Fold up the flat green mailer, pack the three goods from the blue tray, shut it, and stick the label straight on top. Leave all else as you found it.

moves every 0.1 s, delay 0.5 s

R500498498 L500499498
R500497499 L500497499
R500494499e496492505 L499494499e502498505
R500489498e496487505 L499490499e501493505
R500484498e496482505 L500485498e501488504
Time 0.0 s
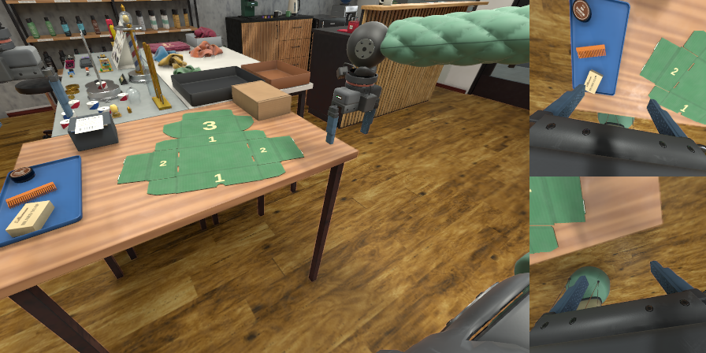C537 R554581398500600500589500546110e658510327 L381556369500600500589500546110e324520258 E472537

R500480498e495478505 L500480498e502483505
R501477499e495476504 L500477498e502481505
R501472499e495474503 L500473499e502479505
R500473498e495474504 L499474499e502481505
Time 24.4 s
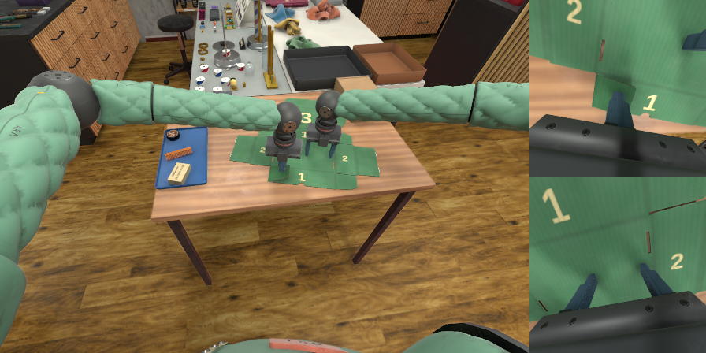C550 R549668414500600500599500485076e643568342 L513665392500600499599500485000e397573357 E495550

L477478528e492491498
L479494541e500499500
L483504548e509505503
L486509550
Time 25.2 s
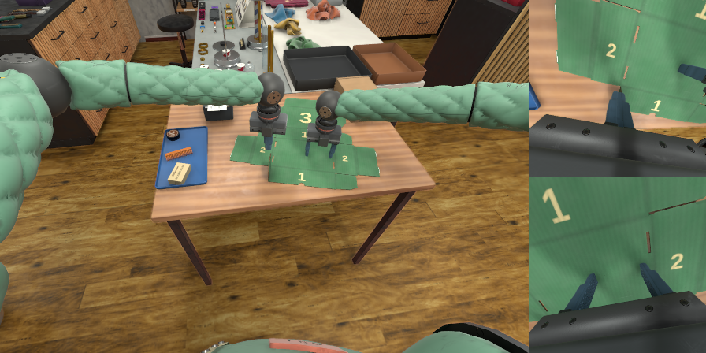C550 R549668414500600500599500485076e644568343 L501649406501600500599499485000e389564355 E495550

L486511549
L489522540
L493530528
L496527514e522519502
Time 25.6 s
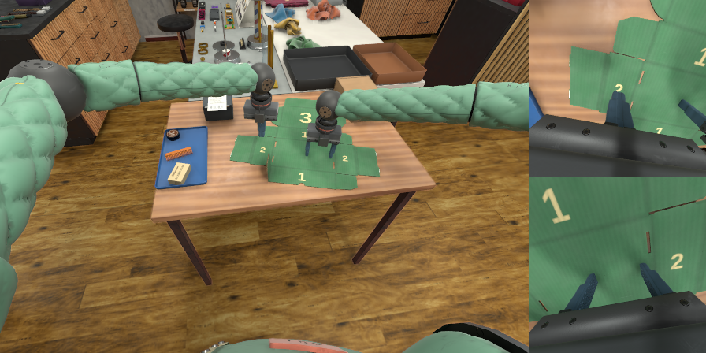C550 R549668414500600500599500485076e644568342 L495653427501600499599499485000e393567357 E495550

L498518505
L500511500
L501508498
L503503498
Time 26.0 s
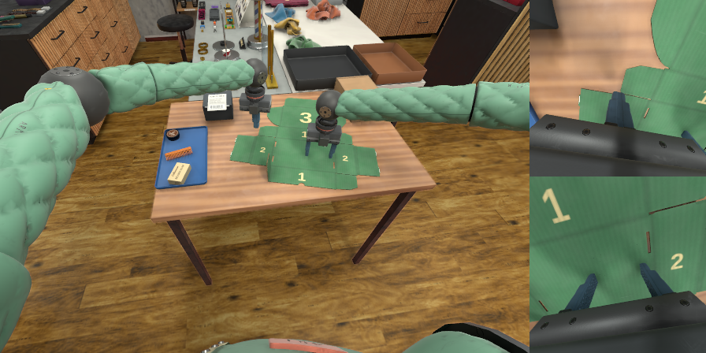C550 R549668413500600500599500485076e644568342 L490661446501600499599499485000e402571359 E495550

L506500498
L507493498
L505484498
L508477498
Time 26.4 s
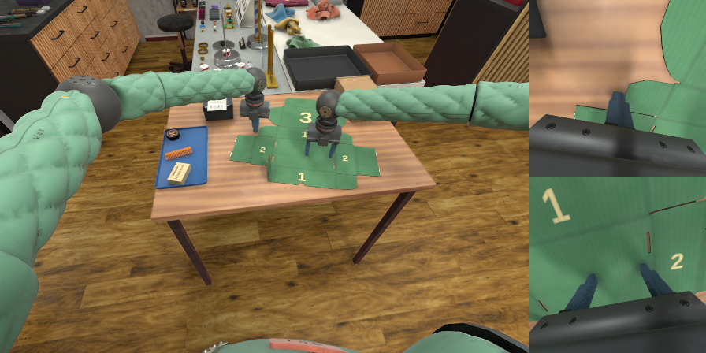C550 R549668413500600500599500485076e644568342 L490668448501600499599499485000e407576359 E495550

L511475497e509491503
L516475496
L520478495
L524483495
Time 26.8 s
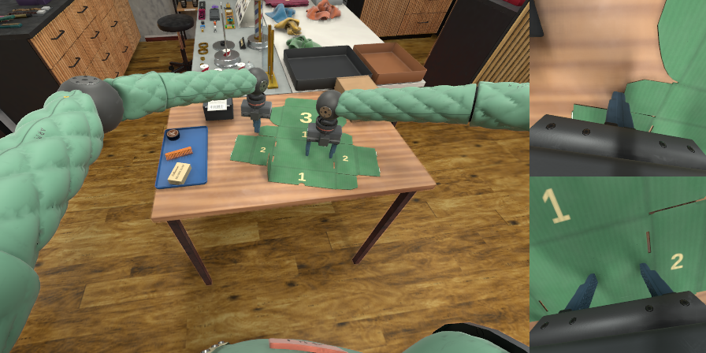C550 R549668413500600500599500485076e644568342 L491666448500600500599500485000e408575359 E495550

L528488494
L530493494
L529495495e528502504
L528499495
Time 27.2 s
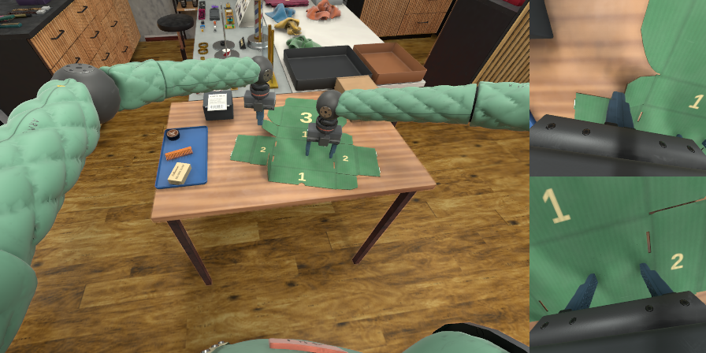C550 R549668413500600500599500485076e644568342 L495657448500600500599500485000e408571360 E495550

L527504495
L525510495
L522514495
L516519496
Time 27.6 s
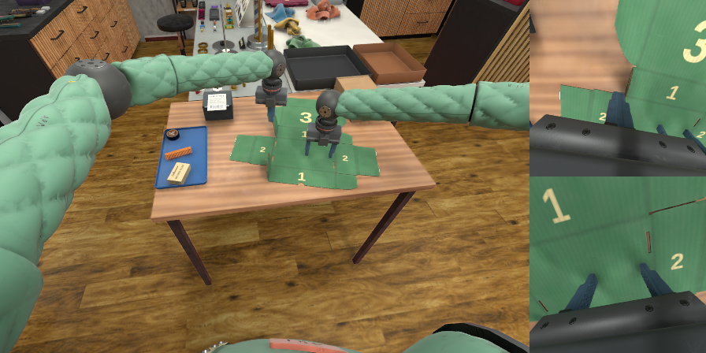C550 R549668413500600500599500485076e644568342 L507652446500600500599500485000e414569362 E495550

L509522497e523516500
L501522499
L496519500
L494512500
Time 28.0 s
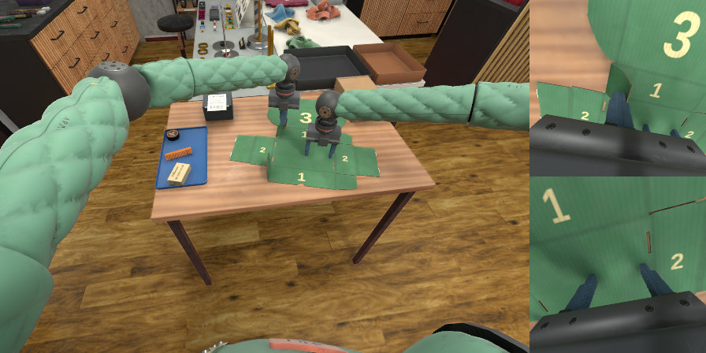C550 R549668413500600500599500485076e643568342 L518656444500600500599500485000e423571363 E495550

hold
hold
R500503498 L495492500
R500495498 L492480500
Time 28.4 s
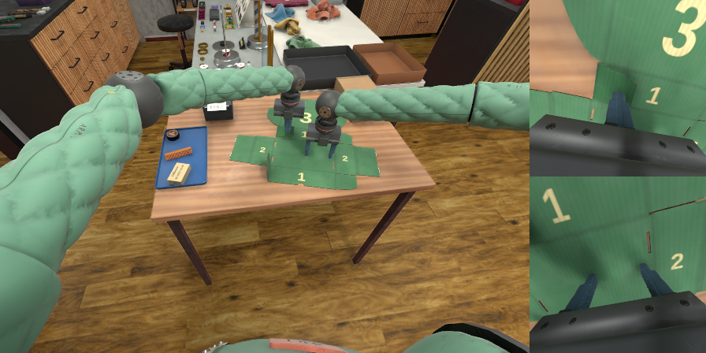C550 R548668413500600500599500485076e643568342 L521665444501600500599499485000e429576362 E495550

R502483499 L487464501
R504472501501500500488 L484454499500502500513e489479502
R513473504 L484457493500510500500e488479501
R520482508500500500476 L489468487500520500531
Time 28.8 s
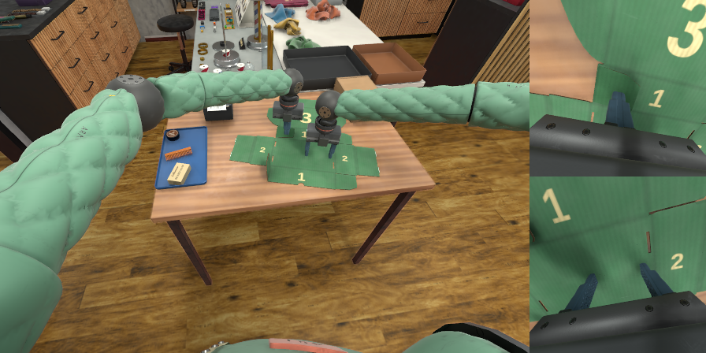C550 R548668414500600500599500485076e643568342 L521666444501600500599499485000e429577362 E495550

R527491512 L497483482500528500500
R528497514500500500489 L505494480500532500518
R528499515e502501499 L509499479500534500500e505503500
R528499514500500500488e501500499 L509498478500534500517e505501501
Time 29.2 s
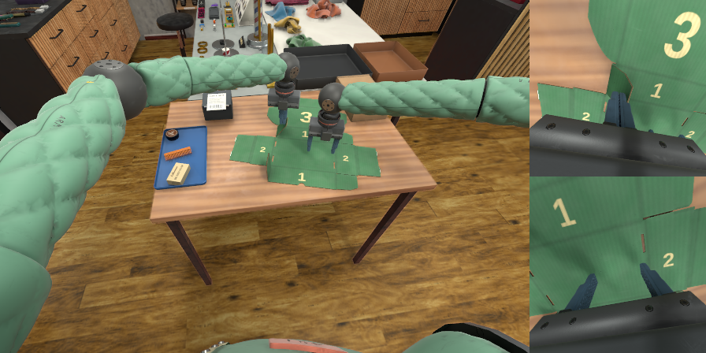C551 R551660413500600501599500485071e647564338 L515650443501600500598499480013e419567361 E495550

R528497514e501501499 L508498477500534500500e504503500
R527497513500500499489 L507499479500533500508e507506501
R527496513 L507504481500534500500e509509501
R529498514500500500490 L506511484500535500500e508511500
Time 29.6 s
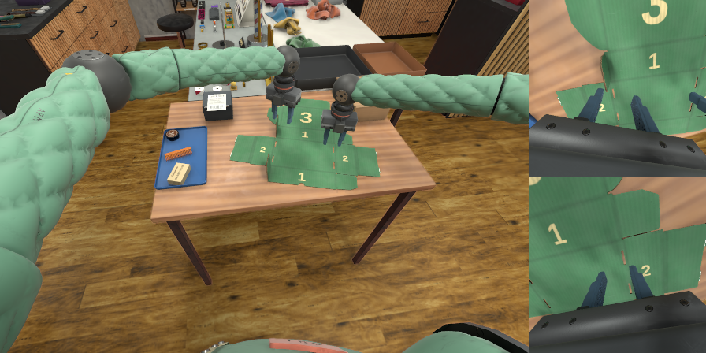C550 R561658419500600500599500485041e650564336 L515646437501600500583500444049e415565361 E495550

R528498514 L504518488500534500500e510516500
R527498513501500500495 L503521491500533500500e511517500
R522497511 L502519493500528499500e510515500
R515498507 L501514495500520499500
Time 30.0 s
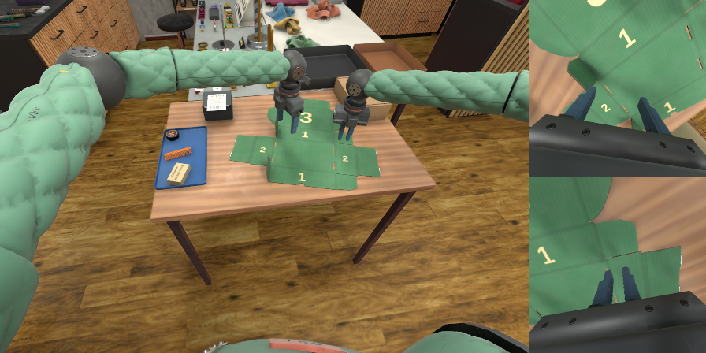C550 R575658426500600500599500485018e653562333 L519647427500600500540500408075e413564361 E495550

R508497504 L499506497500511500500
L499501498
hold
R499499498
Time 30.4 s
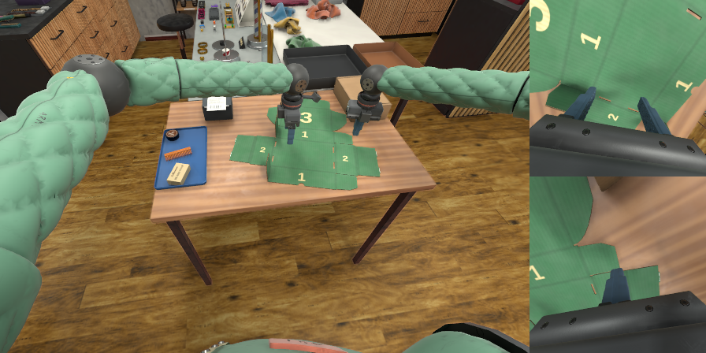C550 R585657431499600500599501485000e655562331 L521654423500600500499500400075e413567361 E495550

hold
hold
R499510499 L500510499
R499522498499501499500 L500520499
R500525498 L500524499
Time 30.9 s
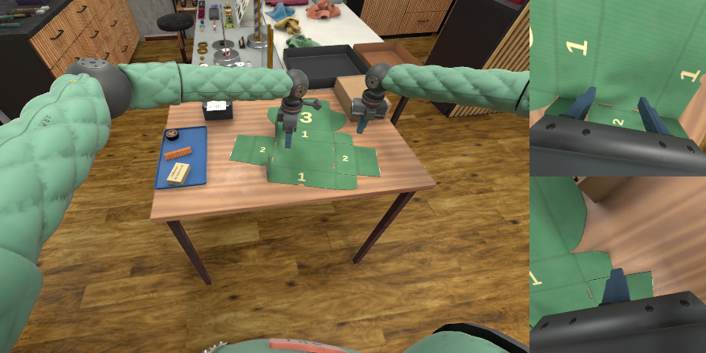C550 R588657433500600501599501485000e655562331 L521657423500600500485500401075e414569361 E495550

R499518500500500500500 L499518500
R499512499 L499513499501501500500
R499507498e491506508 L499509498
R496501499 L499507498
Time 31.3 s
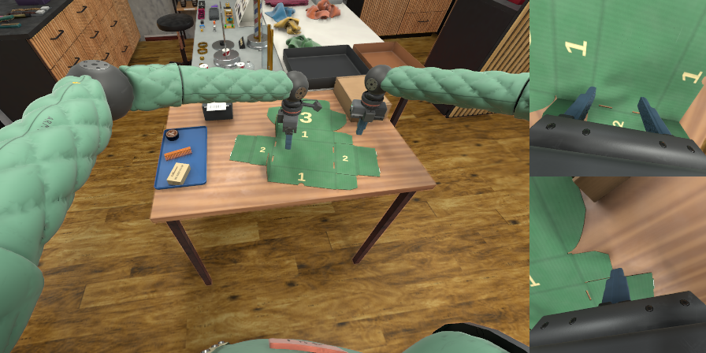C550 R588660433500600500599500485000e655563331 L521660423500600500485500401075e414570361 E495550

R493499500 L499508498
R493492500 L499509498500500500503
R494483501 L499509498500500500503
R492476501 L499509498500500500503
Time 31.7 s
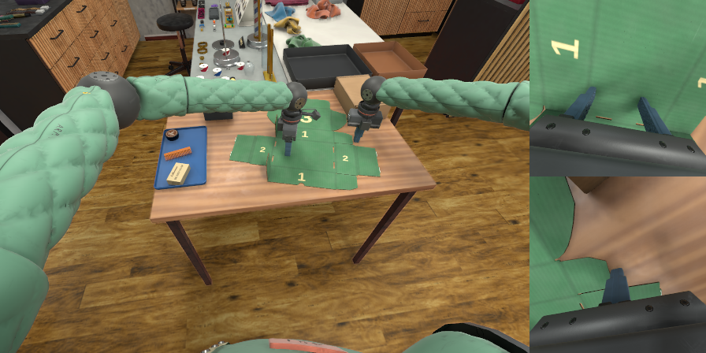C550 R588668432500600500599500485000e653567332 L521668423500600500484500401074e416575360 E495550

R488475501 L500509498500500499503
R483475502
R479476503e489494511
R474482503e485494515 L499509498500500500500
